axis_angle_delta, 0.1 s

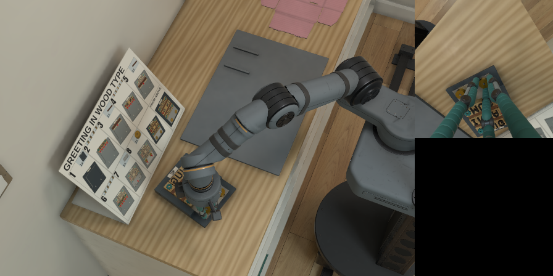R 490 362 35, -1 0 -100, -2 100 0, 23. Base. Camera 142 884 1644, 24 -40 -88, -91 -41 -6

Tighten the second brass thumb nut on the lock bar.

position: 0.0 0.0 0.0; rotation: 0.00 0.00 -1.00 29.5; gripper: 2.2
base: 0.0 0.0 0.0
